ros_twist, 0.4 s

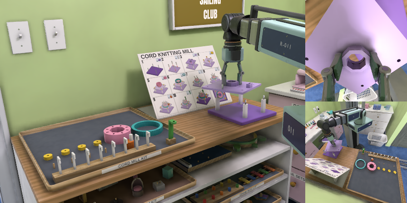R 190 -527 154, 0 0 -100, -100 -8 0, 50. Base. Camera 471 619 421, 3 -96 -28, -100 -2 -5

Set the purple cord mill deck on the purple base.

twist: {linear: {x: -0.079, y: -0.054, z: -0.065}, angular: {x: 0.01, y: -0.01, z: -0.49}}
gripper: {position: 0.040}
cmd_vel: {linear: {x: 0.000, y: 0.000}, angular: {z: 0.000}}
